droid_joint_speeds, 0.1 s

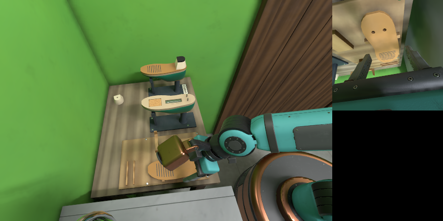R joints 16 -7 127 28 29 -44, 646 -114 46, 58 7 -81, -12 99 0, 79. Camera 682 50 593, 3 -60 -80, -100 3 -6

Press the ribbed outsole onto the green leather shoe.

[0.00, 0.00, 0.00, 0.00, 0.00, 0.00, 0.29]
